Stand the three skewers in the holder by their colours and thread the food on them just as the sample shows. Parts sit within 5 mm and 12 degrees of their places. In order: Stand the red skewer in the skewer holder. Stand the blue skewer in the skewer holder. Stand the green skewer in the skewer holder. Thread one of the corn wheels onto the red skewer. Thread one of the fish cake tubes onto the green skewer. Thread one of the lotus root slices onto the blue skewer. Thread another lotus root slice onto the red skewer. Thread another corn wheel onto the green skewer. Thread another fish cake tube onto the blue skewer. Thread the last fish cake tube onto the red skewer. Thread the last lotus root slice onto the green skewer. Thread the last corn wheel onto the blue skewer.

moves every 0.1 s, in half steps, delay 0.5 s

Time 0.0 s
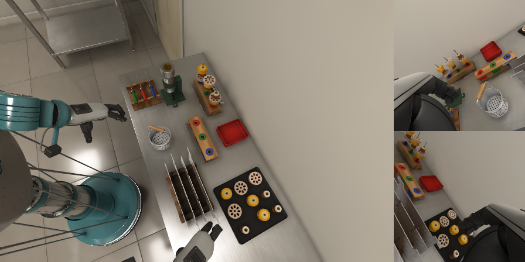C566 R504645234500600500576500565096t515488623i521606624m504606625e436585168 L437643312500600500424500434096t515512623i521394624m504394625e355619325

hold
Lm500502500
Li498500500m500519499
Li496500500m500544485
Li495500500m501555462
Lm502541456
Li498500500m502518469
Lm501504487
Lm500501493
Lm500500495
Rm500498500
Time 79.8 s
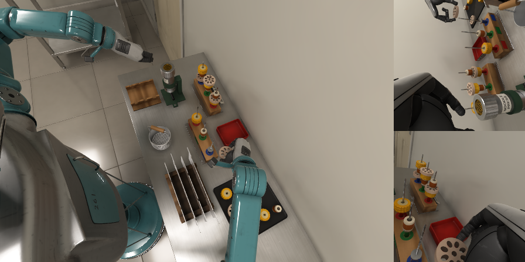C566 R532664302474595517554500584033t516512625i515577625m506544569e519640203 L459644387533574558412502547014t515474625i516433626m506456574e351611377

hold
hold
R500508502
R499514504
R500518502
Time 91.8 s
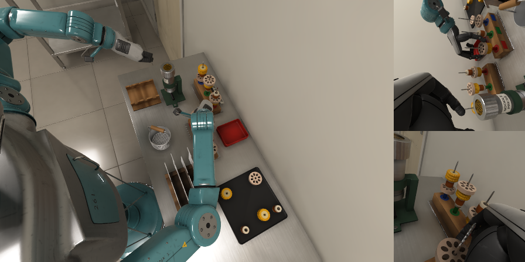C566 R508684348474595517554500584031t515515624i515577626m506544569e505643246 L459644387533574558412502547014t515474625i516433626m506456574e351610377

R500480500t500494500i500507500m500500501
R500460498t500492500i500508500m500500503e514476502
R503438495t500495500m500500504
R506424485498502500500t500498500
R515430458500506500500m500500502
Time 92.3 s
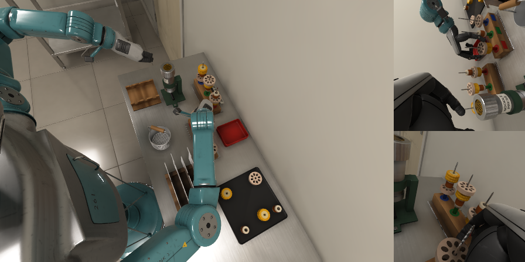C566 R508683348474595517554500584034t515513624i515579626m506544569e506643246 L459644387533574558412502547014t515474625i516433626m506456574e351610377

R524448432500508500500
R535468412500510500500m500500501
R539484407500512502500
R543506406500512502500
R546524409498512501500e520512408
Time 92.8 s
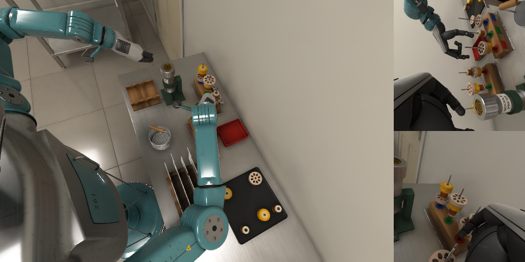C566 R509669345474595517555500583045t515506624i515587626m506543573e509637245 L459644387533574558412502547014t515474625i516433626m506456574e351611377

R549536414498512500500
R547544415500512500500
R542550416500512502500
R537552414500512502500
R531552413500512500500
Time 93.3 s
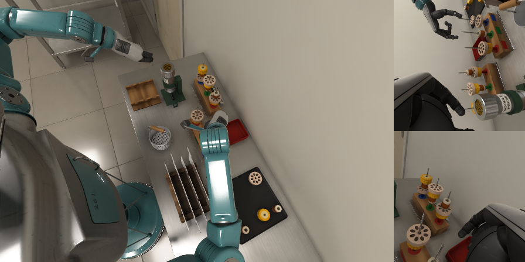C566 R519664322476595520563499577045t515506624i515588626m506543574e517638225 L459644387533574558412502547014t515474625i516433626m506456574e351610377

R527554412498512500500
R522554413498512500500
R519554412500510500500e476496415
R514554413500510500500e476490417
R511550418500510500500
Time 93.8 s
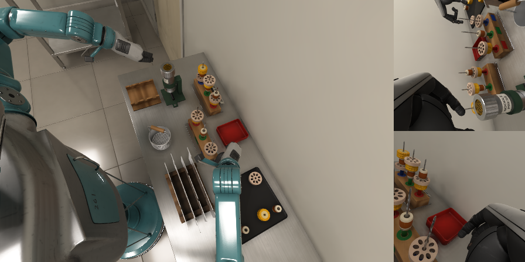C566 R530676300478595523572500570045t515506624i515588626m506543574e518643202 L459644387533574558412502547014t515474625i516433626m506456574e351610377

R508540436500508500500
R507526456500506500500
R503512480
R500504494
hold
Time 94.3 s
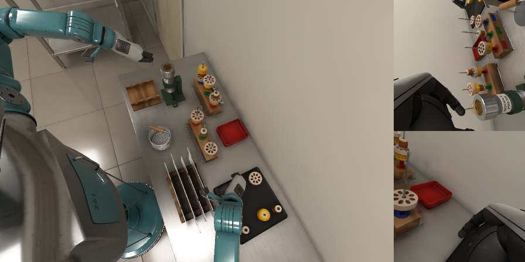C566 R535690276481595525578500562045t515506624i515588626m506543574e512643179 L459644387533574558412502547014t515474625i516433626m506456574e351611377

hold
R503506503t500504500
R509512506t500505500i500497499
R511516507
R509516506i500496500
R507518506t500503500
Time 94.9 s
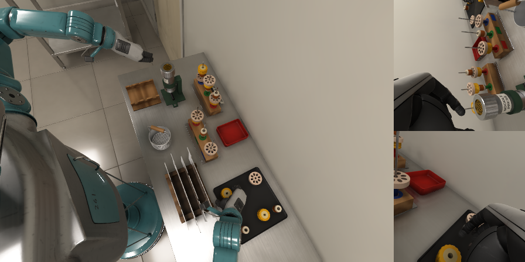C566 R536695269482595525580500559045t515506624i515588626m506543574e508642171 L459644387533574558412502547014t515474625i516433626m506456574e351611377

R507520506t500504500i500497500m500500498
R505522503t500501500m500500501
R504524501t500499500i500499500m500500501
R500524500i500501500
R500522500
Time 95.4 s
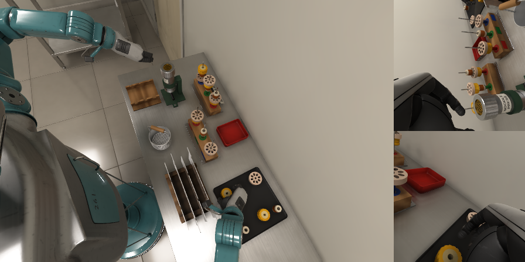C566 R538698270482595525580500559038t515511624i515584625m506543574e508644173 L459644387533574558412502547014t515474625i516433626m506456574e351611377

R500514502
R500506500
hold
hold
Rt500503500i500497500
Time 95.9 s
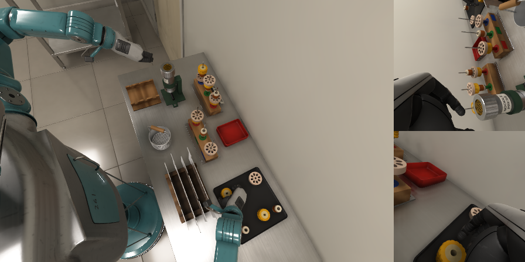C566 R539704271482595525580500559036t515512624i515582625m506543574e508646174 L459644387533574558412502547014t515474625i516433626m506456574e351611377

Rt500505500i500495500
Ri500495500
Rt500504500i500495500
Rt500504500i500495500
Ri500495500
Rt500503500i500495500
Rt500504500i500498500
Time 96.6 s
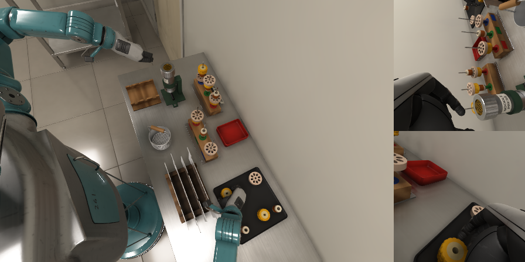C566 R539706271482595525580500559033t515514624i515580625m506543574e507647175 L459644387533574558412502547014t515474625i516433626m506456574e351611377

Rt500502500i500497500m500500499
Rt501505499i501495499m500500497
R500498502i501494499
R499482504t501506499i501493499m500500497
R495460511m500500497
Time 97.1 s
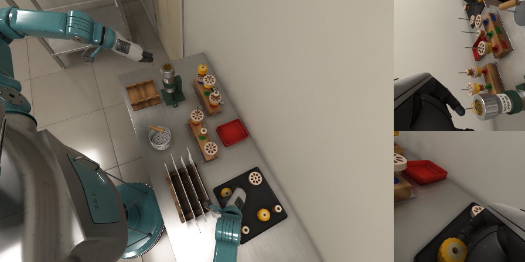C566 R539706271482595525580500559025t515518624i515573625m506543574e507647175 L459644387533574558412502547014t515474625i516433626m506456574e351611377

R482440528m500500497
R471428548m500500497
R466422561
R465420565m500500497e527492556
R465420565
R465420565
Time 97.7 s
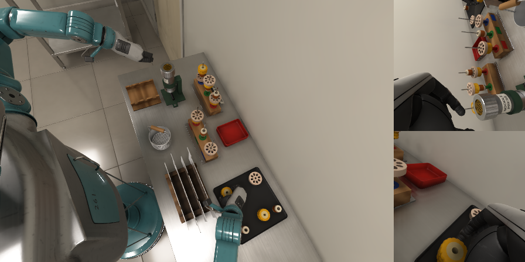C566 R538702272482595525581500559024t515519624i515572625m506544570e508646175 L459644387533574558412502547014t515474625i516433626m506456574e351611377

R465418563
R467418564
R468420566
R470424569
R469436579
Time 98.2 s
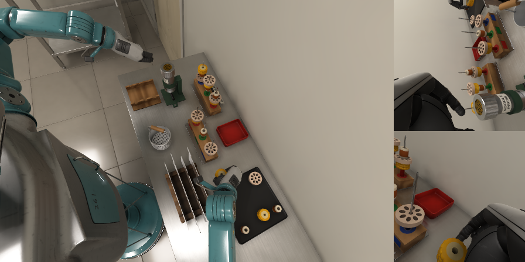C566 R530682287482595525581500559024t515519624i515572625m506544566e514645187 L459644387533574558412502547014t515474625i516433626m506456574e351611377

R471456590e499470601
R475484597
R482506593
R487518573
R494520548
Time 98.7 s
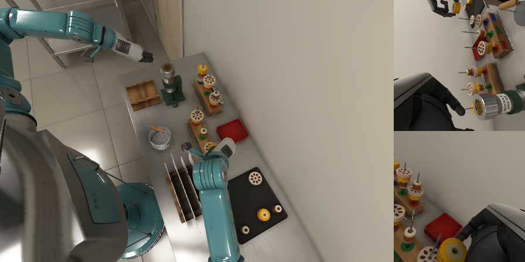C566 R521661304482595525581500559024t515519624i515572625m506544566e519640208 L459644387533574558412502547014t515474625i516433626m506456574e351611377

R498512524
hold
hold
hold
R500508498
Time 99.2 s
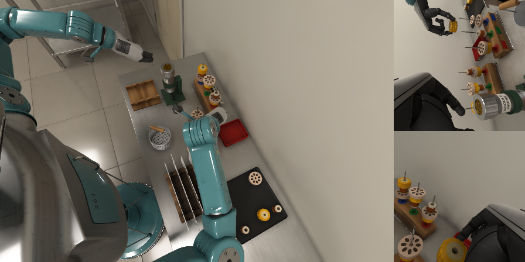C566 R516657327482595525580500559024t515519624i515572625m506544566e516636232 L459644387533574558412502547014t515474625i516433626m506456574e351611377

R500514498
R500518498
R500518500
R500520500
R500524500
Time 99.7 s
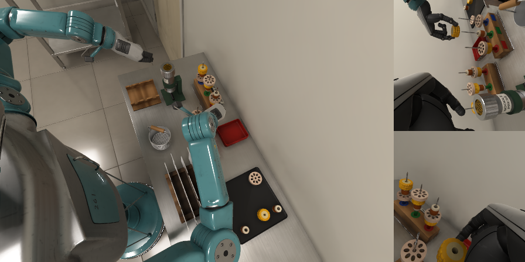C566 R515659330482595525580500559024t515519624i515572625m506544566e515636234 L459644387533574558412502547014t515474625i516433626m506456574e351611377

R500538500
R500552500
R500558498e494522490
R500558498
R500546500
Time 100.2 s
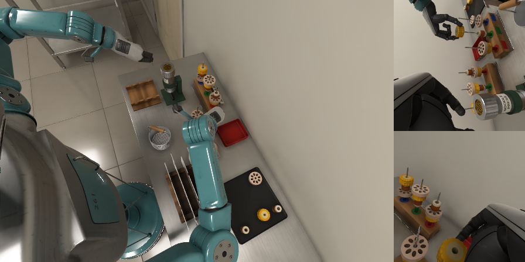C566 R516664330482595525580500559024t515519624i515572625m506544566e514639233 L459644387533574558412502547014t515474625i516433626m506456574e351611377

R500532500
R500514500
hold
hold
Rt500505500i500496500m500501500
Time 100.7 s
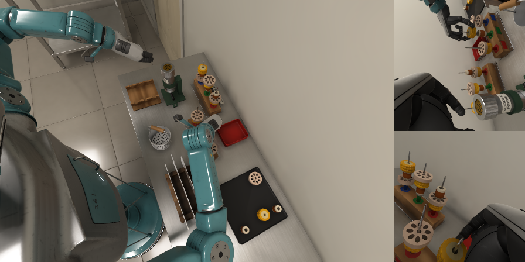C566 R515677330482595525580500559024t515519624i515572625m506544566e513645231 L459644387533574558412502547014t515474625i516433626m506456574e351611377

R500498500t500502500i500499500m500501500
R500496500t500499500i500501500m500499500
Rt500498500m500499500
R500496500t500498500i500501500
R500494500t500497500i500502500
R500476500t500494500i500507500m500500501
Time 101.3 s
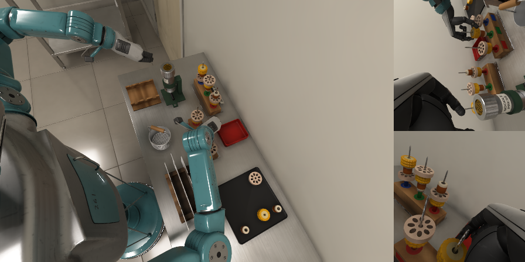C566 R515680330482595525580500559024t515519624i515573626m506544565e512647230 L459644387533574558412502547014t515474625i516433626m506456574e351611377

R500458498i500508500m500500505
R506446483m500500506
R516446461m500500506
R528462431e526482439
R536480408m500500503e526488414
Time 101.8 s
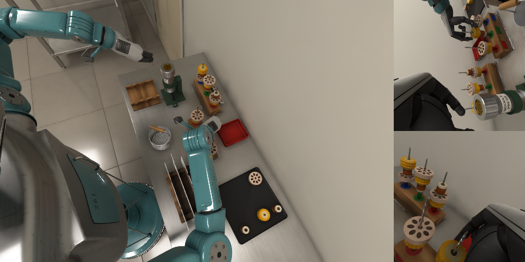C566 R515678330482595525580500559028t515516624i515575626m506543566e512646230 L459644387533574558412502547014t515474625i516433626m506456574e351611377

R541498399e518496397
R539512396
R539524396
R539532398
R540538401
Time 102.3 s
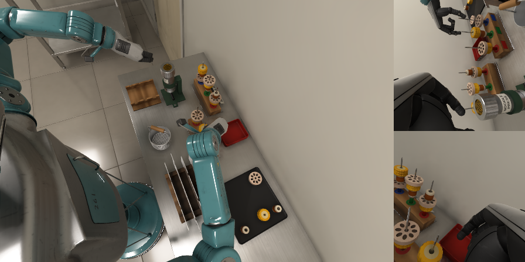C566 R520667319482595525581499559036t515511624i515582626m506543573e516642224 L459644387533574558412502547014t515474625i516433626m506456574e351611377

R538544402
R537546404
R537546404e473476411
R538544402e472468416
R538542400e469464422
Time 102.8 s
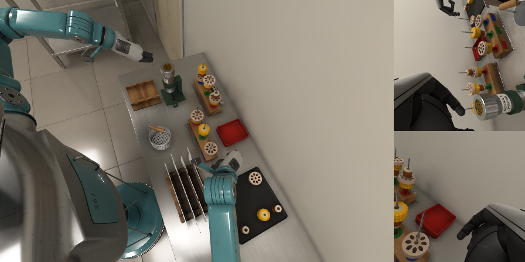C566 R530672292482595525580499559037t515511624i515582626m506543574e517642196 L459644387533574558412502547014t515474625i516433626m506456574e351610377

R538540400
R538536400
R540534403
R537530406
R530522425
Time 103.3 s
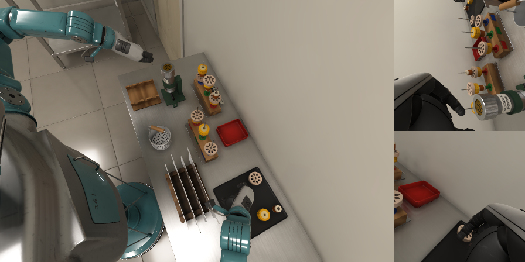C566 R539683266482595525580499559037t515511624i515582626m506543574e510637171 L459644387533574558412502547014t515474625i516433626m506456574e351611377

R521514450
R510508476
hold
hold
R500500500
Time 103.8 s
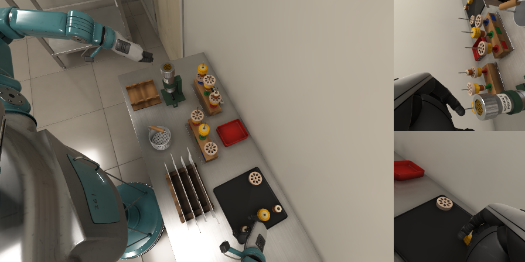C566 R549692241482595525580499559037t515511624i515582626m506543574e502628155 L459644387533574558412502547014t515474625i516433626m506456574e351611377

hold
Rt500503500i500498500
R503506503t500505500i500496500
R507512506t500505500i500496500
R508516508t500504500i500495500
R509518506t500504500i500495500
R507520506t500499500i500498500
R505520505t500505500i500494499m500500498
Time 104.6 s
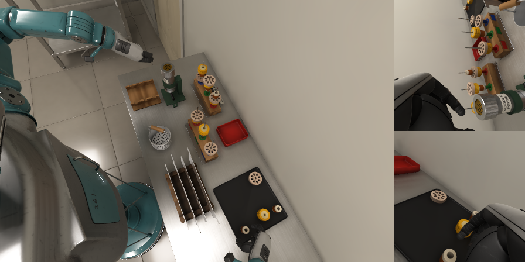C566 R551693236482595525580500559036t515511624i515582626m506543574e500625153 L459644387533574558412502547014t515474625i516433626m506456574e351611377

R505522503t500501500i500499500m500501500
R504524501t500502500i500497500
R502524500i500502500
R500522500i500501500
hold
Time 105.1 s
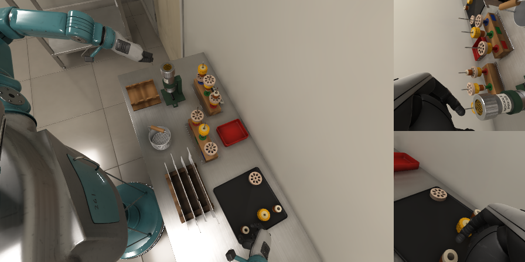C566 R553698238482595525580500559027t515517624i515575626m506543574e502629156 L459644387533574558412502547014t515474625i516433626m506456574e351611377

R500504500
hold
hold
Rt500505500i500495500
hold
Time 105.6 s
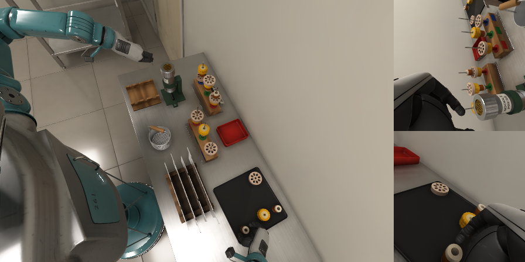C566 R553704238482595525580500559025t515519624i515574625m506544574e502632158 L459644387533574558412502547014t515474625i516433626m506456574e351611377

Rt500505500i500495500
Rt500504500i500495500
Rt500504500i500495500
Rt500504500i500494500
Rt500504500i500494500
Rt500501500i500498500
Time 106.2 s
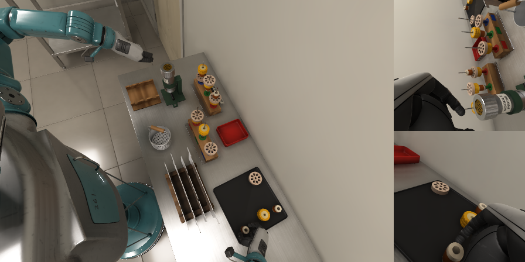C566 R553704238482595525580500559019t515523624i515570626m506544574e502632158 L459644387533574558412502547014t515474625i516433626m506456574e351611377

Rt500503499i500497499m500500499
Rm500500497
R500490502t500506499i500495499
R499472504m500500497
R493452519m500499497
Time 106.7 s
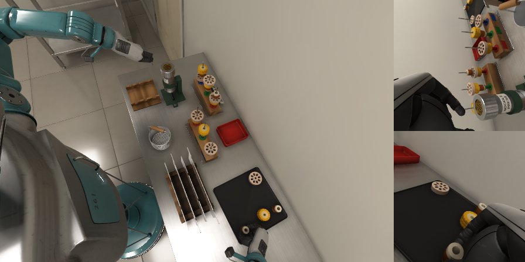C566 R553704238482595525580500559012t515527625i515564626m506544574e502632158 L459644387533574558412502547014t515474625i516433626m506456574e351611377

R481438543t500504499i501495499
R474430559
R472426569
R467428572
R464434575e527506538
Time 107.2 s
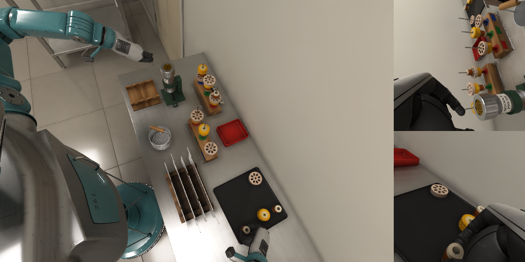C566 R553700239482595525581500559011t515528624i515564626m506544571e502631157 L459644387533574558412502547014t515474625i516433626m506456574e351611377

R463442579
R460446583
R458450584
R457454586
R457458588
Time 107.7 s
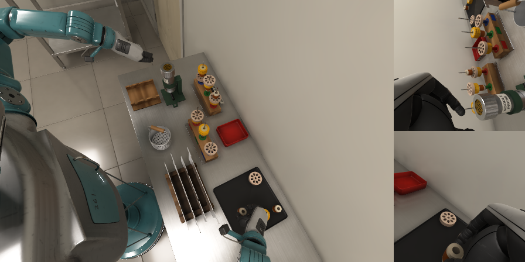C566 R546682255482595525581500559010t515528624i516563626m506543569e506631161 L459644387533574558412502547014t515474625i516433626m506456574e351611377

R457458588
R457460588
R458462590e522496601
R462468591e515492603
R468474593e507492601
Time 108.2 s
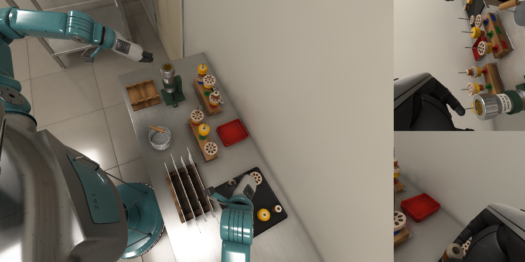C566 R536668277482595525581500559010t515528624i516563626m506543569e514635177 L459644387533574558412502547014t515474625i516433626m506456574e351611377

R475482580
R485490560
R492496537
hold
hold
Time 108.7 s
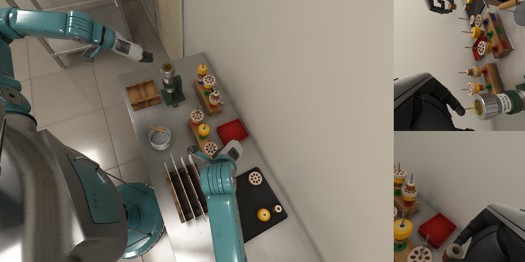C566 R525659301482595525580500559010t515528624i516563626m506543569e520636202 L459644387533574558412502547014t515474625i516433626m506456574e351611377

hold
hold
R500508500
R500516500
R502522500
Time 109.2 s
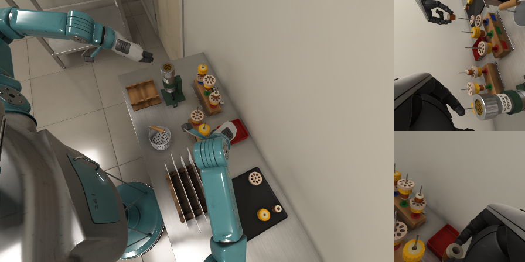C566 R522657313482595525580500559010t515528624i516562626m506543569e520635217 L459644387533574558412502547014t515474625i516433626m506456574e351611377

R502522500
R500526500
R500532500
R500550500
R500566500
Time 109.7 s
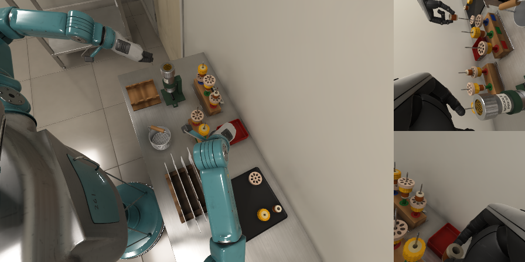C566 R522659313482595525580500559010t515528624i516562626m506543569e520636216 L459644387533574558412502547014t515474625i516433626m506456574e351611377

R500574500
R500570500e488526491
R498556500
R500538500
R500520500
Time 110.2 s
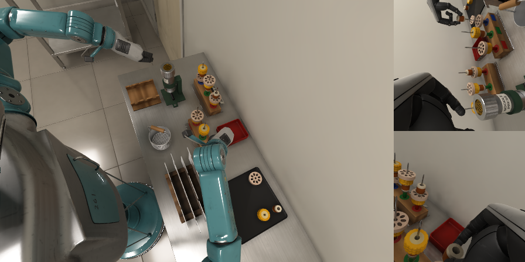C566 R522669313482595525580500559010t515528624i516562626m506543569e518640215 L459644387533574558412502547014t515474625i516433626m506456574e351611377

hold
hold
hold
Rt500502500i500498500
R500498500t500499500i500499500
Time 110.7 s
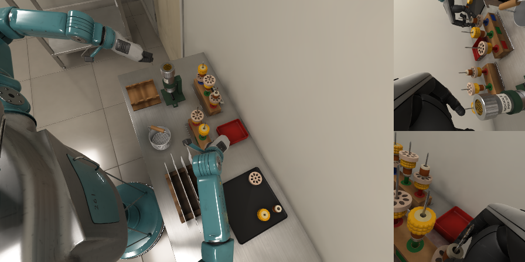C566 R522683313482595525580500559010t515528624i516562626m506543569e515647213 L459644387533574558412502547014t515474625i516433626m506456574e351611377

R500496500i500501500
Rt500498500i500502500
R500496500t500498500i500503500
R500494500t500497500i500503500
R500476500t500492500i500510500m500500502
R500458500t500493500
R505442497500502500500t500496500i500507499m500500502
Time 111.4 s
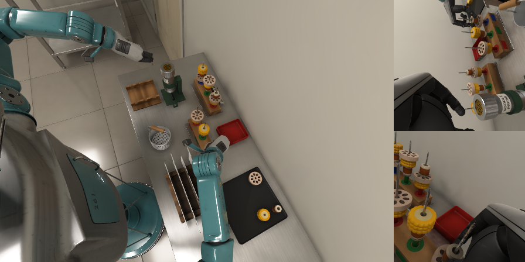C566 R522683313482595525580500559011t515527624i515563626m506543569e515647213 L459644387533574558412502547014t515474625i516433626m506456574e351611377

R513440489500506500500m500500503
R532466471500514500500m500500503
R551500453500520500500e506490460
R568522437500526500500
R574530428500530500500
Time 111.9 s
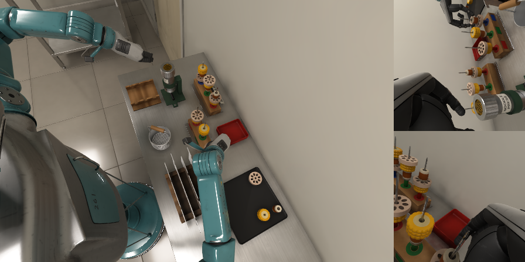C566 R523678313482595525580500559022t515520624i516572626m506543570e516646213 L459644387533574558412502547014t515474625i516433626m506456574e351611377

R577534427500532502500
R579534427500532500500
R581532428498532500500
R581532428498534500500e496498460
R579532427500532500500e495496464
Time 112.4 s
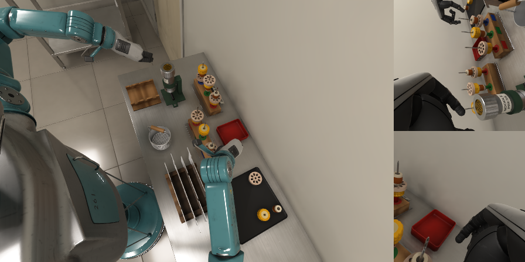C566 R533673304486595528588499547025t515519624i516575625m506543574e518642206 L459644387533574558412502547014t515474625i516433626m506456574e351610377

R579532427500532498500e494498467
R579532427500532498500
R577534427500532500500
R576532431500532500500
R573530434498530500500
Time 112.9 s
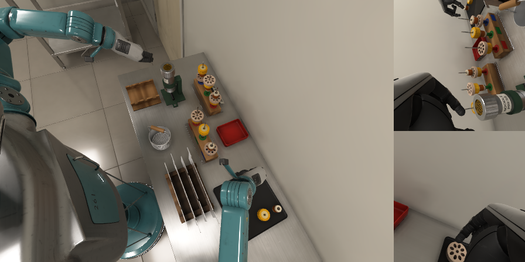C566 R554681284494595530598500520025t515519624i516575625m506543574e516643193 L459644387533574558412502547014t515474625i516433626m506456574e351611377

R557524449498524500500
R540516465500516500500
R519508482500508498500
R506502493
hold
